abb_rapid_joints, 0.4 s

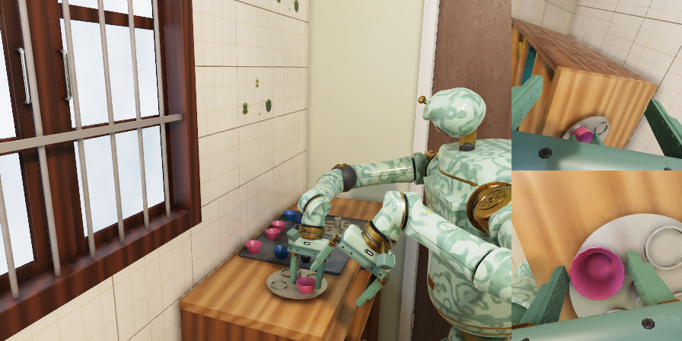R joints 93 3 -90 79 -126 88 -17, 512 96 48, 10 23 -97, 93 -37 0, 63. L joints 57 83 -35 141 97 -92 166, 441 313 164, 56 -8 -82, 82 -12 57, 110. Torso joints 263. Base. Camera 505 1149 609, 13 -96 -23, -99 -13 -1
T_ROB_R: MoveAbsJ [93.2,2.6,-89.6,79.4,-125.9,88.3,-16.9], vmax, fine, tool0;
T_ROB_R: g_MoveTo 62.8;
T_ROB_L: MoveAbsJ [56.8,82.9,-35.4,141.2,97.3,-92.3,166.2], vmax, fine, tool0;
T_ROB_L: g_MoveTo 110.0;
Set_torso [263.1];
Set_base [0.0,0.0,0.0];

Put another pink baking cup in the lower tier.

T_ROB_R: MoveAbsJ [97.5,3.3,-88.0,82.4,-126.2,92.4,-9.9], vmax, fine, tool0;
Set_base [0.1,0.1,0.0];
